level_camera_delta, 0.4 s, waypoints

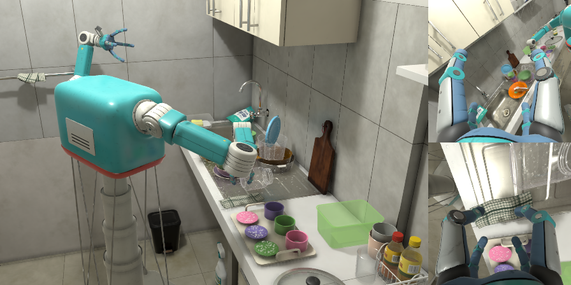R 103 816 1544, 0 100 7, 77 4 -64, 70, tips 0 -42 123, 41 0 123, 0 41 123, -41 0 123. L -438 373 2081, 91 7 -40, -38 -20 -90, 126, tips 0 73 123, 73 0 123, 0 -73 123, -73 0 123. Base. Camera 921, 0 39 92, 100 0 0

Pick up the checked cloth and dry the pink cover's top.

R500530491494505500501t500500500i500500500m500500500r500500500 L500500500 B500500500
